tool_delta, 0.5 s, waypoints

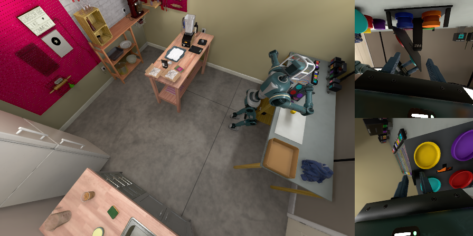R 1601 1285 1008, 57 52 64, -34 86 -39, 31. L 1505 1355 1093, 68 14 -72, 72 -24 65, 69. Base. Camera 1476, -4 91 42, 100 4 0

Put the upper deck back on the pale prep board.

R500500509500500500469 L499510496517517537500 B500500500
